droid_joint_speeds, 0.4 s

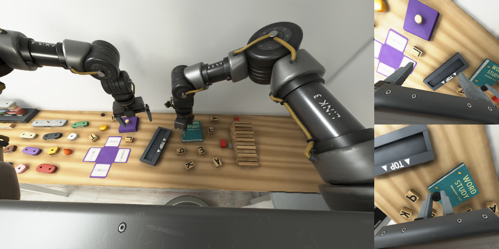R joints 102 -7 -116 89 -63 13 -65, 483 26 882, 0 0 -100, 95 -31 0, 21. L joints 110 34 -115 115 -71 9 7, 481 245 946, 0 0 -100, 31 -95 0, 110. Torso joints 714. Base. Camera 124 2 1402, 60 2 -80, 3 -100 0

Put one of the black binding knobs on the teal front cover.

[-0.14, -0.03, -0.08, -0.05, 0.06, -0.12, -0.02, 0.91, 0.00, 0.00, 0.00, 0.01, 0.00, 0.00, 0.00, 0.00, 0.000, 0.000, 0.000, 0.000]
